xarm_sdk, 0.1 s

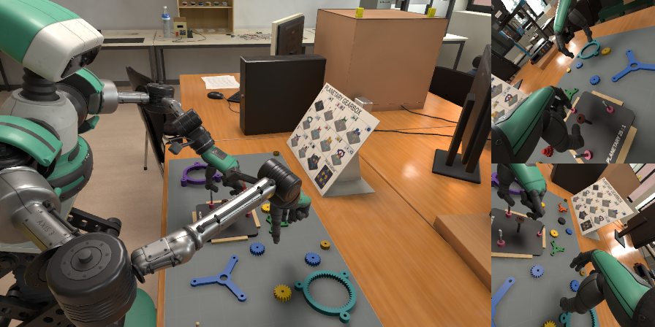R 600 -189 861, 0 0 -100, 55 83 0, 63, tips 14 7 124, 24 86 126, 6 86 125, -10 40 66, -21 39 59. L 487 3 836, 3 -2 -100, -87 49 -3, 20, tips 17 -22 107, 17 -72 108, 6 -44 72, -10 -41 61, -21 -39 56. Base. Camera 401 -784 1377, 16 86 -49, 98 -17 2
right.set_servo_cartesian([599.6, -189.5, 861.4, 180.0, -0.3, 146.4])
right.set_gripper_position(560)
right.move_thumb(14.4, 7.5, 124.0)
right.move_index(23.7, 85.7, 125.5)
right.move_middle(6.4, 85.8, 125.1)
right.move_ring(-9.6, 40.0, 65.8)
right.move_little(-21.4, 39.2, 59.4)
left.set_servo_cartesian([486.9, 3.5, 836.4, -178.1, -0.3, -119.6])
left.set_gripper_position(179)
left.move_thumb(16.9, -22.4, 106.8)
left.move_index(16.9, -71.8, 108.3)
left.move_middle(6.2, -43.6, 72.0)
left.move_ring(-10.3, -40.8, 61.4)
left.move_little(-21.5, -39.4, 55.5)
base.move(0.0, 0.0, 0.0)

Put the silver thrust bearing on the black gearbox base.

right.set_servo_cartesian([599.4, -189.5, 860.9, 180.0, -0.3, 146.4])
right.set_gripper_position(563)
right.move_thumb(14.6, 7.1, 124.1)
right.move_index(23.7, 85.9, 125.6)
right.move_middle(6.3, 86.0, 125.2)
right.move_ring(-9.6, 39.9, 65.7)
right.move_little(-20.9, 39.3, 58.7)
left.set_servo_cartesian([486.8, 3.3, 838.3, -177.8, -0.3, -119.6])
left.set_gripper_position(183)
left.move_thumb(16.8, -21.5, 106.7)
left.move_index(17.0, -71.5, 107.3)
left.move_middle(6.2, -43.6, 74.0)
left.move_ring(-10.3, -41.0, 64.0)
left.move_little(-21.4, -39.5, 58.3)
base.move(0.0, -0.1, 0.0)
